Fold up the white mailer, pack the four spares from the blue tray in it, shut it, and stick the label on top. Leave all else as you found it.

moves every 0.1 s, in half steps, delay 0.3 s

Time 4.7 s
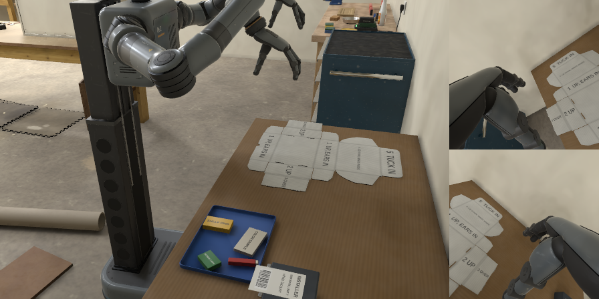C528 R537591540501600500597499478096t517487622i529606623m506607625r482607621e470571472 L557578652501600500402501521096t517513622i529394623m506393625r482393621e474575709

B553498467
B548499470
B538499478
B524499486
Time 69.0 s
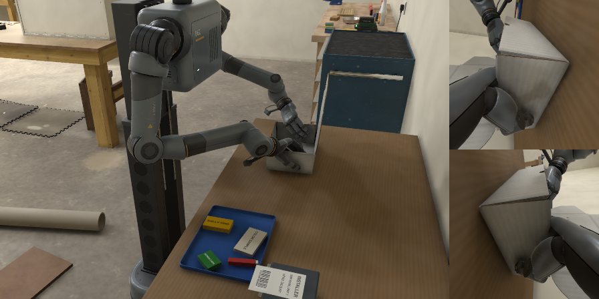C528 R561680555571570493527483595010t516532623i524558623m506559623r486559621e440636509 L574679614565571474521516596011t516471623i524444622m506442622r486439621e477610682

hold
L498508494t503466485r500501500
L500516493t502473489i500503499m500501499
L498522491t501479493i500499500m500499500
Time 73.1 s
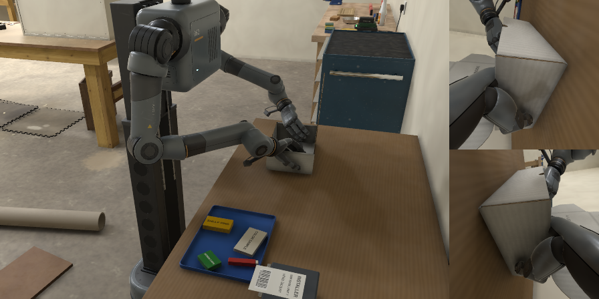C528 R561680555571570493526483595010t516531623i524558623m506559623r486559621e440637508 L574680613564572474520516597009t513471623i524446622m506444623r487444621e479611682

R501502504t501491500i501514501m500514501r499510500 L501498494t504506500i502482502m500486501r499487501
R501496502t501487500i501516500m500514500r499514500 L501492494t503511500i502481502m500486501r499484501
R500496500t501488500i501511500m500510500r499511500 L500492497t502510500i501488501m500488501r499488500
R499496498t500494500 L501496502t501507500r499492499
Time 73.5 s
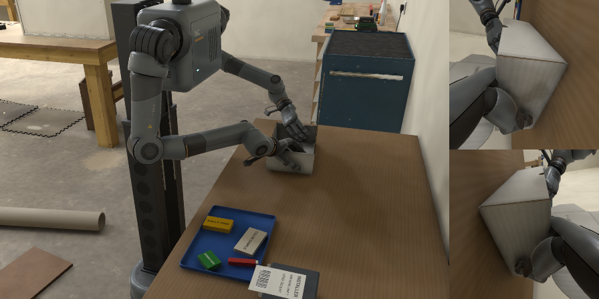C528 R561680555571570493526483595014t516530623i525560624m506561624r486561621e440637509 L574680613564572474521516596013t514471623i524443623m506442623r486442620e478610682

R500496497502498499500t500498500r500503500e501496494 L505498504t500502500m500496500
R502498493500496500500 L511496504499502498500
R501502492500496500500 L509502505
R500510493 L504510505
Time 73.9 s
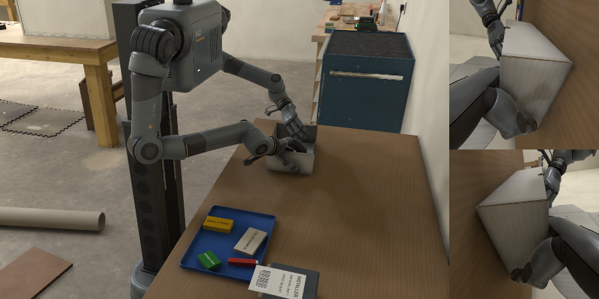C528 R561679555571570493526483595041t517517623i526575624m506575624r485575621e439637508 L574679612565570472523517596041t517483624i526425625m506426625r485426621e477611682

R499518496 L501516502
R499524498 L500524500
R498532497 L500530500
R498540497 L501536502
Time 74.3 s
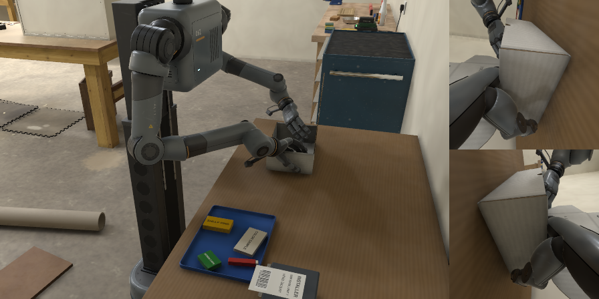C528 R561680554572570495524482596042t517517623i526576624m506576624r485576621e440636505 L575679613566570471523518596042t517483624i526425625m506424625r485424621e478612681

L502536503
R499536496
R502534496
hold
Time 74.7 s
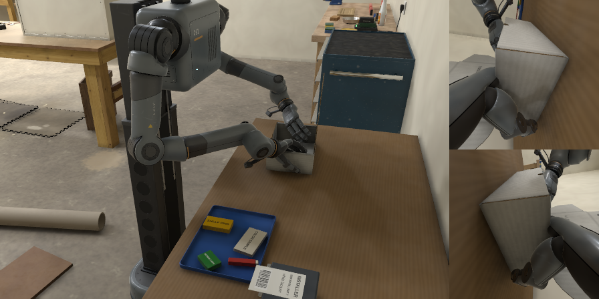C528 R561681554570571496525481595042t517517623i526576624m506576624r485576621e442636505 L575680613564572471522518596042t517483624i526425625m506424625r485424621e480612681

L505530504
hold
R502530496 L504526502
R502512496 L503508498
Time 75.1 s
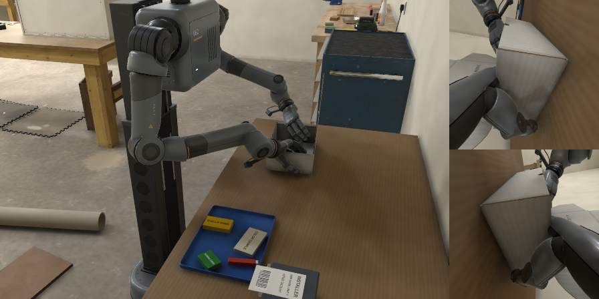C528 R560681554569572496525481595042t517517623i526576624m506576624r485576621e442636505 L575681613562573472522518596042t517483624i526425625m506424625r485424621e481612682

R498488497 L497484492
R477454503 L478452497
R452426509500500493500e441490515 L453424508497500492500e445448524
R434420506502498503500e440486511 L438418525501502502500
R429424499503498513500e451482492 L438424535504504512500
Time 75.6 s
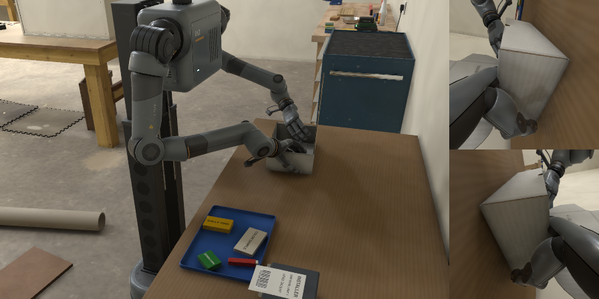C528 R560680554569572495525483595042t517517623i526576624m506576624r485576621e441636505 L574680613563573472523517596042t517483624i526425625m506424625r485424621e479611682

R432430494505496519500e458480482 L444432538505504519500
R437440490506496521500 L450440536504504522500
R460464493504498515500 L467462523
L488488507501500504500
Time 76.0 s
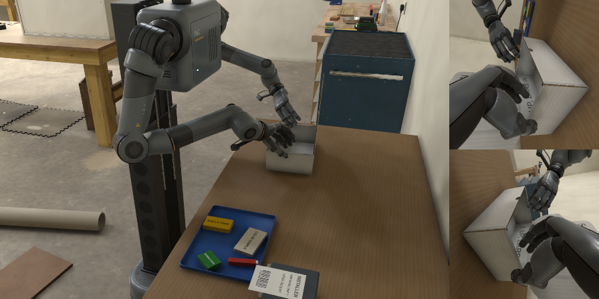C528 R545662555566575497524483596042t517517623i526576624m506576624r485576621e426632505 L561661618559576472524517596042t517483624i526425625m506424625r485424621e466592690

R498500501
hold
hold
hold
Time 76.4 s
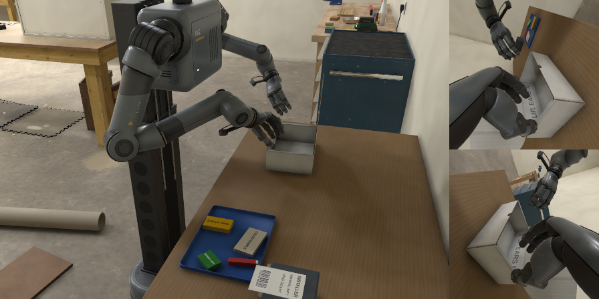C528 R538655554559580500524482595042t517517623i526576624m506576624r485576621e424631503 L555654622553581473523517596042t517483624i526425625m506424625r485424621e463587691

Ri500502501
Rt500493501i501509502m500505501r500494498
Rt500483501i501516502m500515502r502479488
Rt500477500i502524499m500524501r502468468
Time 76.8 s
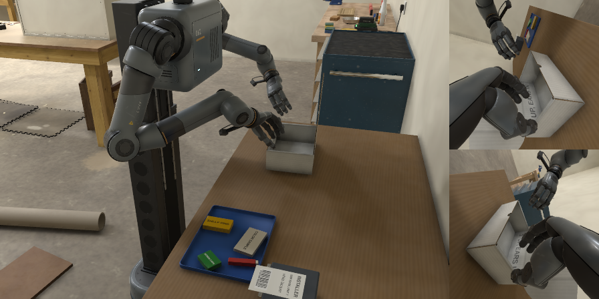C528 R538655554559581500524483595042t517517623i526576624m506576624r485576621e424631503 L555654622552581473523517596042t517483624i526425625m506424625r485424621e463587691

Rt500478497i502520497m500524499r502472455
Ri501512497m500516498r500488464
Rt501494498r500498480
Rr500500492
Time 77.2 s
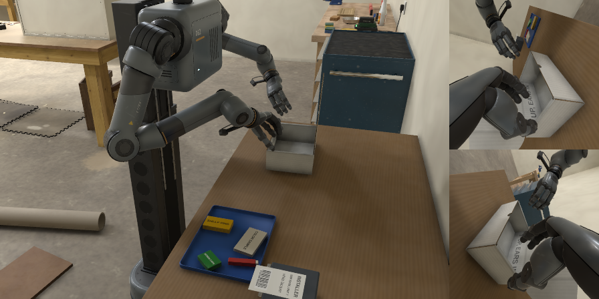C528 R538655554559581500524483595084t516497624i528599626m506596626r487547597e424631503 L555654622552581473523517596042t517483624i526425625m506424625r485424621e463587691

Rr500500497
Rt500499500
hold
hold
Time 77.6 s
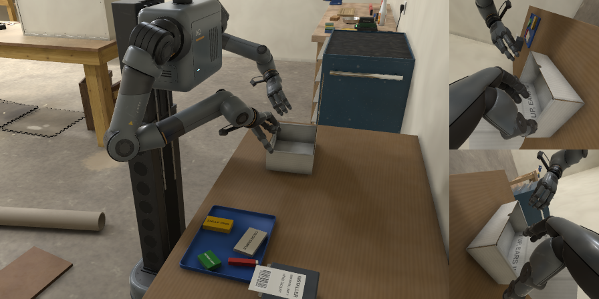C528 R538655554559581500524483595096t517488622i529606624m506607625r487540568e424631503 L555654622552581473523517596042t517483624i526425625m506424625r485424621e463587691

hold
R478500464501490517500t500505502i499495501m500494500 L516472531495498509500
R455498428501482534500t500510502i499490501m500490500e512470410 L531442560488496517500
R447496415503480540500t500509502i500496501m500496500r500500499e511462409 L536430566486494518500
R445498416503480540500t500503500i500499500m500499500r500500499e512460420 L536430566485494519500
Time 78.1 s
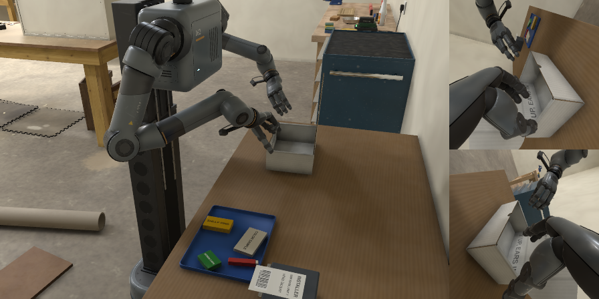C528 R538655554559581500524483595096t517487622i529606623m506607625r487540567e424631503 L555654622552581473523517596042t517483624i526425625m506424625r485424621e463587691

R445498419502478542500t500503500i500498500m500498500e514460429 L537430568485494519500e519526495
R446496420500480540500t500515502i499490501m500491500r500500498e513462442 L536432570486494518500e526528498
R449498418501484534500t500501500i500499500m500498500r500500501 L536432570485494519500e536506508
R450504415500490530500m500501500r500500501 L534436564486494518500
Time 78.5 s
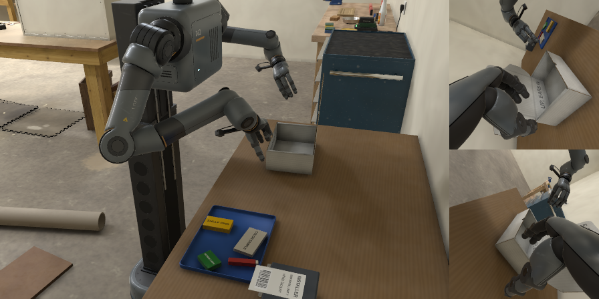C528 R527655537535593508515486598087t517496624i528599625m506600625r487540566e426623484 L561641636543584466516530594042t517483624i526425625m506424625r485424621e464587692

R450510415499500521500i500503499m500502500 L520460540493498510500
R450514415496510511500 L505488514498500504500
R450516415495512506500
R450516415494512505500e448470507
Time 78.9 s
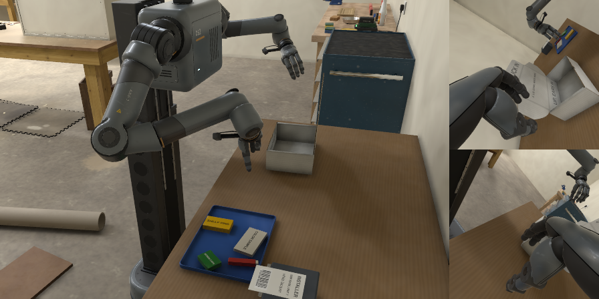C528 R515655520509599511506488599079t517500624i528596625m506596625r487540566e426615474 L568626651533585459507541591042t517483624i526425625m506424625r485424621e471590692

R453516415494514505500e451474512
R454516417494514505500e459474512
R454518417494514505500e464476512
R455524421494514505500
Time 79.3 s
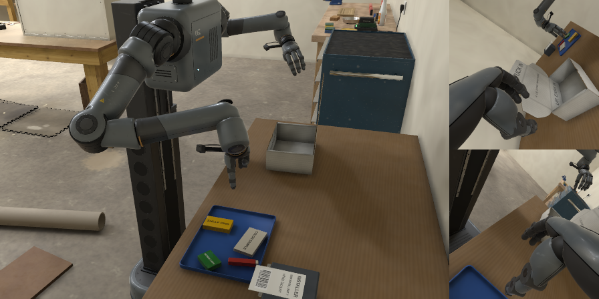C528 R502659498504600507517493598082t517498624i528596625m506597625r487540567e411606475 L569624652531585458507542590042t517483624i526425625m506424625r485424621e472590693

R468550442495510504500
R483570468
R495550486 L502500499
hold
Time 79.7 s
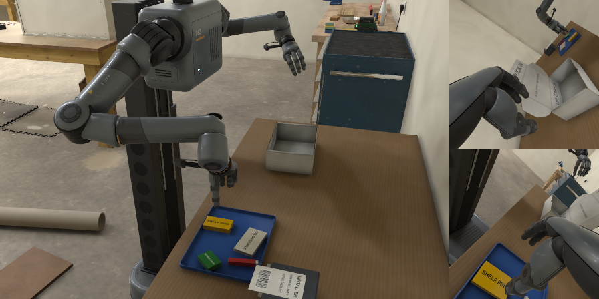C528 R494663482502600503526497596082t517498624i528596625m506597625r487540567e406602477 L569624652531585458506542590042t517483624i526425625m506424625r485424621e472590693

hold
hold
hold
R500500500
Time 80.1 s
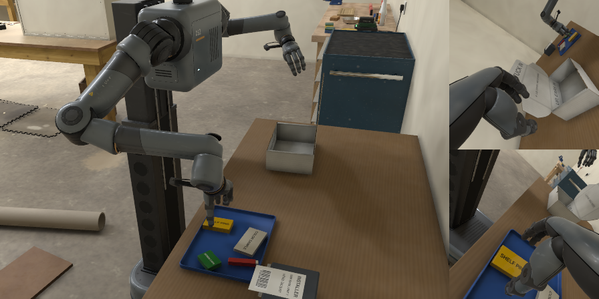C528 R491673477501600502528498596082t517498624i528596625m506597625r487540567e407604478 L569624652531585458506542590042t517483624i526425625m506424625r485424621e472590693

R500514500t500504500i499494500m500495500
R500538500500502500500
R502548499t500504500i499494500m500495500
R499544498500502500500t499504500i499494500m500495500
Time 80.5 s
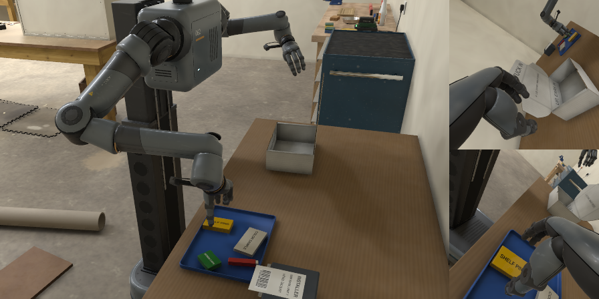C528 R491672477501600502528498596082t517498624i528596625m506597625r487540567e406604478 L569624652531585458506542590042t517483624i526425625m506424625r485424621e472590693

R500532500t499504500i499494500m500495500
R500520500t500504500i499494500m500495500
R500510500t500504500i499495500m500495500
R498508501t500504500i499495500m500495500
